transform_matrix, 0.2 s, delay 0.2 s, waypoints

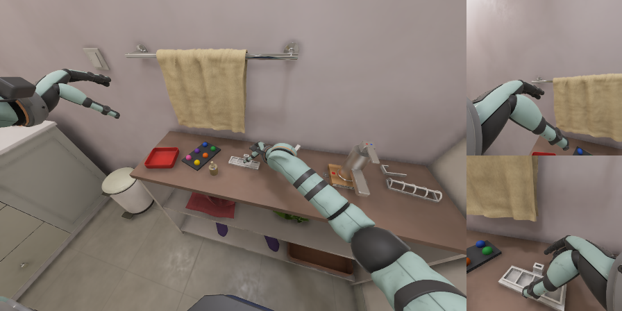R 651 118 54, 6 70 -71, 100 -8 1, 49, tips 13 -2 105, 13 81 106, 5 37 63. L 430 386 386, 71 -34 -62, -66 -61 -43, 81, tips 13 10 103, 18 -89 104, 3 -89 105. Base. Camera 186 27 520, 67 23 -71, 27 -96 -6
right matrix: 0.046 0.997 0.064 0.651 0.708 -0.078 0.702 0.118 0.704 0.013 -0.710 0.054; gripper: 0.049; thumb: 0.013 -0.002 0.105; index: 0.013 0.081 0.106; middle: 0.005 0.037 0.063
left matrix: 0.234 -0.664 0.710 0.430 -0.715 -0.613 -0.337 0.386 0.659 -0.428 -0.619 0.386; gripper: 0.081; thumb: 0.013 0.010 0.103; index: 0.018 -0.089 0.104; middle: 0.003 -0.089 0.105
base: 0.000 0.000 0.000

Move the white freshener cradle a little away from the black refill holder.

right matrix: 0.046 0.997 0.064 0.650 0.708 -0.078 0.702 0.120 0.704 0.013 -0.710 0.052; gripper: 0.050; thumb: 0.013 -0.003 0.104; index: 0.013 0.081 0.105
left matrix: 0.234 -0.664 0.710 0.430 -0.716 -0.612 -0.337 0.386 0.658 -0.430 -0.618 0.386
